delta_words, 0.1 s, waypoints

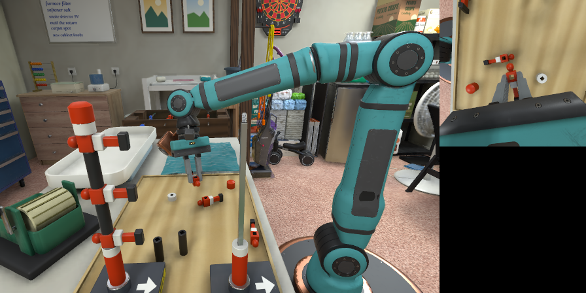R -78 336 626, 13 95 -29, -91 0 -41, 18. Camera 417, 0 35 94, 100 1 0

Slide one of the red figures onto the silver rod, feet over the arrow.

R right 15 up 38 near 10 tipnear 1 ccw 26 close 8
